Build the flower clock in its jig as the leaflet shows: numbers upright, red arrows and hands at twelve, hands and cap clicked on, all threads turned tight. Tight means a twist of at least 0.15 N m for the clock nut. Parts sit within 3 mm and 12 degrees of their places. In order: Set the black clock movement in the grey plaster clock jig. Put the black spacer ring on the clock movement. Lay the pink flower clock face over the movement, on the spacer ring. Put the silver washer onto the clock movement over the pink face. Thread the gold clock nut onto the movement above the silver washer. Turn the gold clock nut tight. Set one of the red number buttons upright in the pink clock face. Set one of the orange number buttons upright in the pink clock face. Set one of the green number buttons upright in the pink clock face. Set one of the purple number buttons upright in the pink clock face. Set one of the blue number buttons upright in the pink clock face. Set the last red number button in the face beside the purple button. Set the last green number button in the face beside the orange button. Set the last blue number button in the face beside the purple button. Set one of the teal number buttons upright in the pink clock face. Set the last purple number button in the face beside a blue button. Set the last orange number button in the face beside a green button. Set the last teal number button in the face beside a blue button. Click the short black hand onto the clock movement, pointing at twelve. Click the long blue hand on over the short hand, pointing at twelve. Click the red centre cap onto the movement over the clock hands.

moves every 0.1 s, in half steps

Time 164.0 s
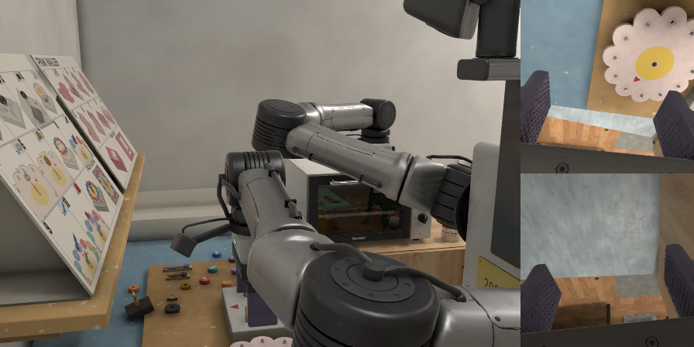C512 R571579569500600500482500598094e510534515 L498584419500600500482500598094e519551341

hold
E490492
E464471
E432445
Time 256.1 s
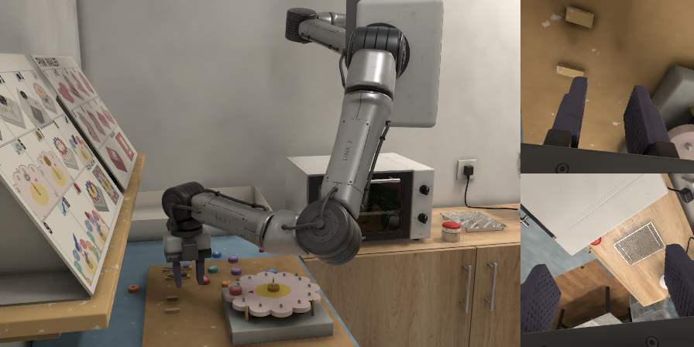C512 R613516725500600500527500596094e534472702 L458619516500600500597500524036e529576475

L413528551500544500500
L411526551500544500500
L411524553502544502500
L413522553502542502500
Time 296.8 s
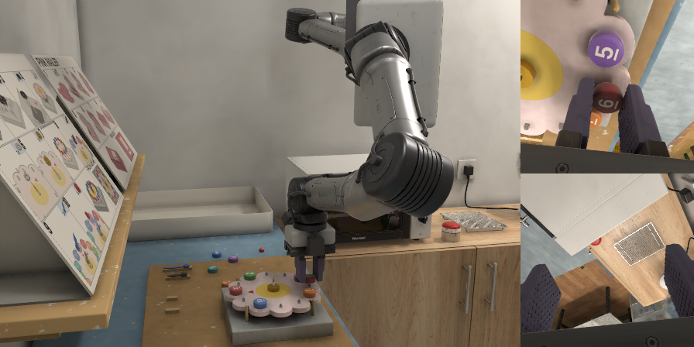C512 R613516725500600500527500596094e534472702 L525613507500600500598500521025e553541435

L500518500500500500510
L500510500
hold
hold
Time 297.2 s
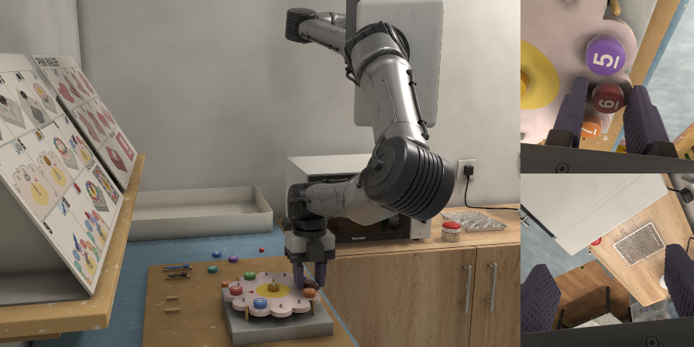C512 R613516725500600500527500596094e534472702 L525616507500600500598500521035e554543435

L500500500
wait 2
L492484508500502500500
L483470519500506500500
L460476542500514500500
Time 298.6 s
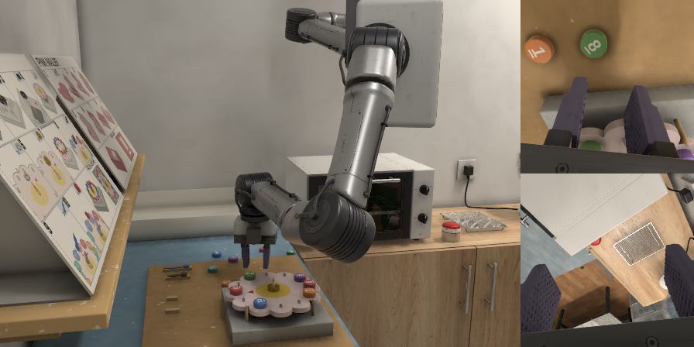C512 R613516725500600500527500596094e534472702 L496619538501600499599499487035e532571465

L479542521502508502500
L490524509
L498508502
L500502500500500500500
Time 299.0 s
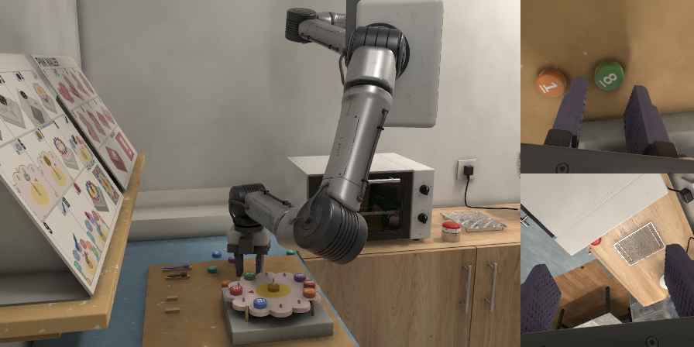C512 R613516725500600500527500596094e534472702 L493625542500600500599500483035e531573469

hold
hold
L502510508
L503522516
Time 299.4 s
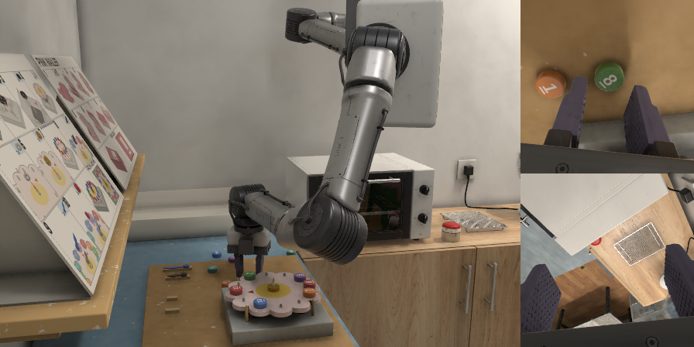C512 R613516725500600500527500596094e534472702 L493626542500600500599500483035e531574470

L503526516
L501524510500500500480
L500514502
L500506500
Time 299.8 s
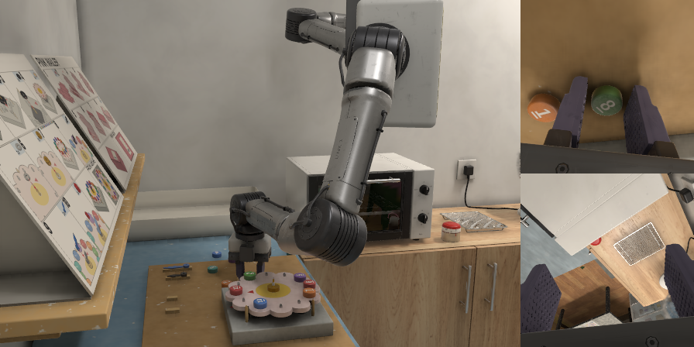C512 R613516725500600500527500596094e534472702 L494631544500600500599500483035e531576472

L500502500
hold
hold
hold
hold
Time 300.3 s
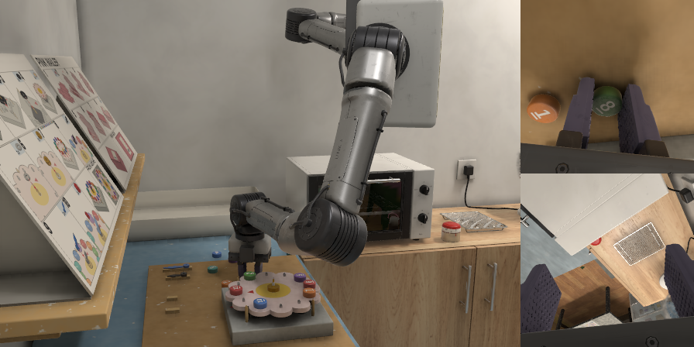C512 R613516725500600500527500596094e534472702 L494631544500600500599500483025e531576472

L504480494500492500500
L507458486500482500500
L512440469500462500500
L517432455500440500500e540490468
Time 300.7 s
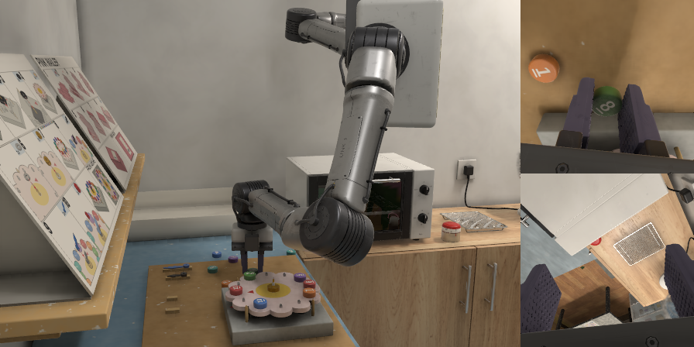C512 R613516725500600500527500596094e535472702 L495621540500600500600500505025e533574469

L525434444500426500500e556492465
L528446438498420500500
L526460436498416498500
L526472438500416498500
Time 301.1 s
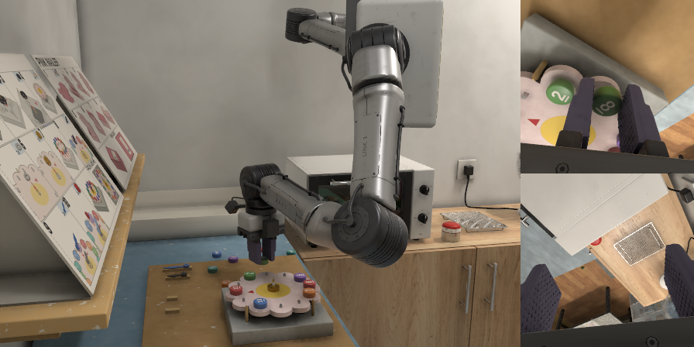C512 R613516725500600500527500596094e535472702 L501610527500600500579500561025e546572461

L528482438500416500500
L528484436498416500500e585492487
L526486438498418500500e588496499
L527488440500418500500
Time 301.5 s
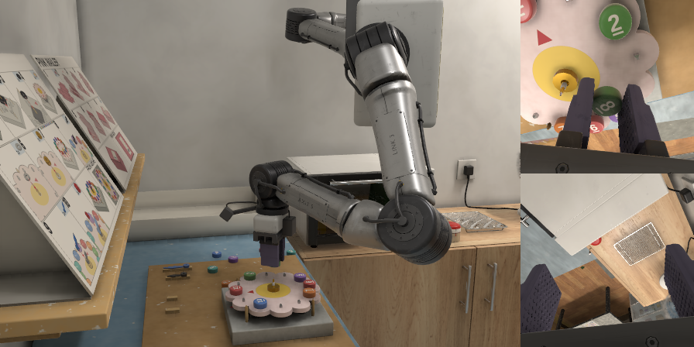C512 R613516725500600500527500596094e535472702 L507606513500600500528500596025e564570458

L526494438500416500500
L526500438498416500500
L526504438498418500500
L526508438500418500500
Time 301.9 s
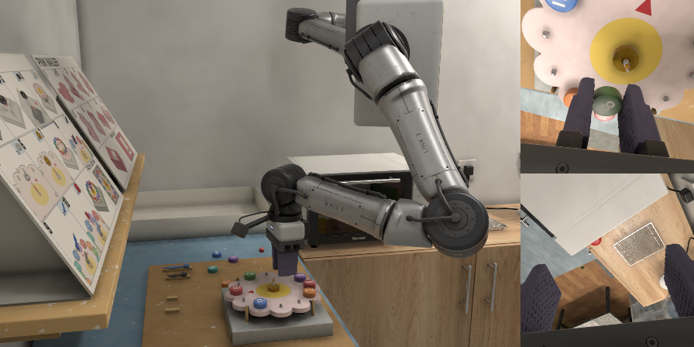C512 R613516725500600500527500596094e535472702 L513606499500600500465500594025e584569462

L526516438500418500500
L525520444498424500500
L518522459498444500500
L511520475500464500500
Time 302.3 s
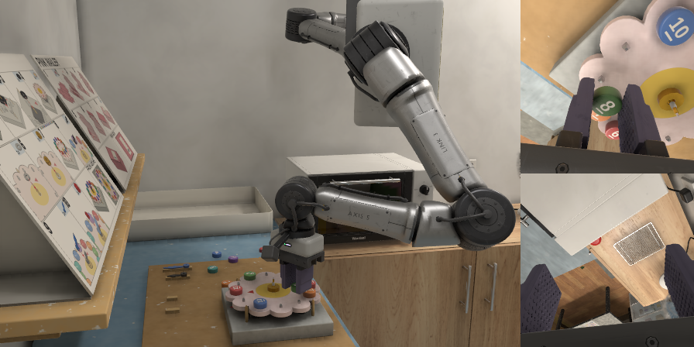C512 R613516725500600500527500596094e535472702 L518610489500600500425500566025e597570473

L505512488500482500500
hold
L498500500
hold
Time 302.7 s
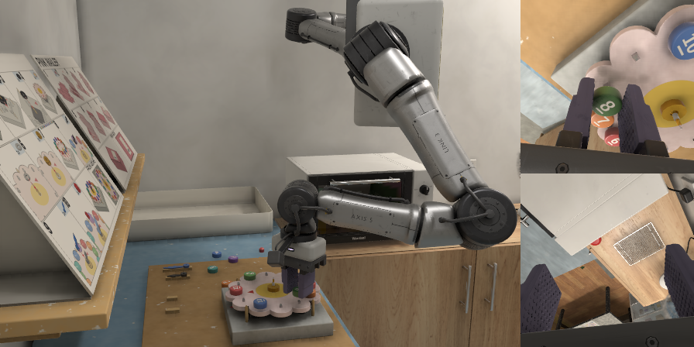C512 R613516725500600500527500596094e535472702 L518611488500600500422500562025e599571475

hold
hold
L500510500
L500518500
L502522502500502500500
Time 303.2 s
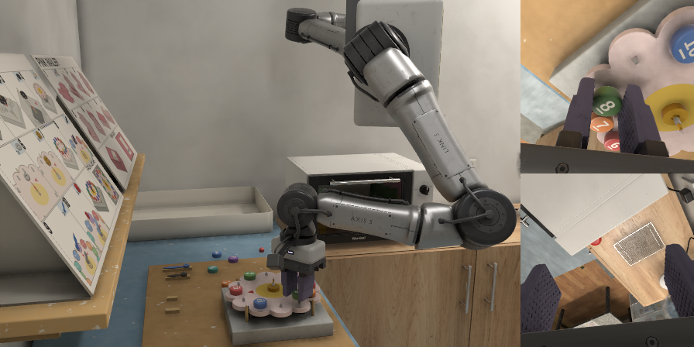C512 R613516725500600500527500596094e534472702 L518613488500600500422500562025e599571475

L502518502500502500511
L500510500
hold
hold
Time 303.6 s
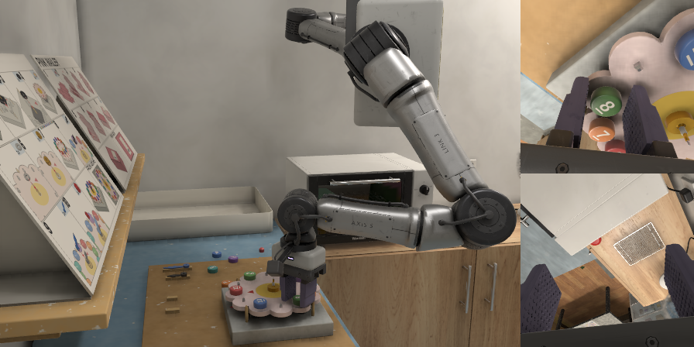C512 R613516725500600500527500596094e534472702 L518616488500600500422500563036e599571476

hold
hold
Le499490482
Le491474448
L500500498e482460425
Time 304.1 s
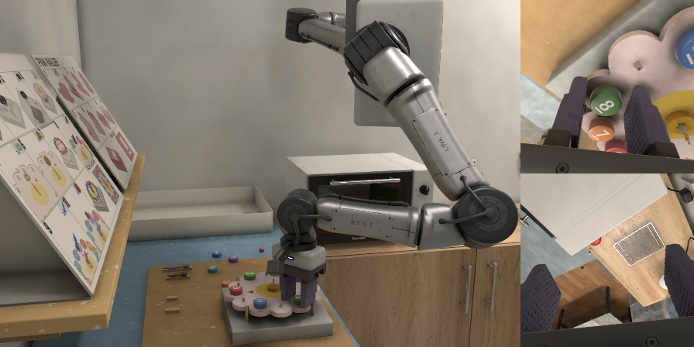C512 R613516725500600500527500596094e534472702 L518616488500600500422500563036e598569471

Le475452419
Le469448422
Le464448424
Le458446428
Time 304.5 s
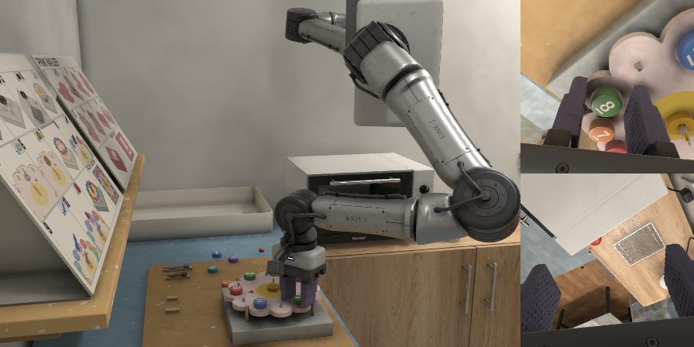C512 R613516725500600500527500596094e534472702 L518616488500600500422500563036e591558454

Le452444433
Le446444439
Le443444443
Le437444450
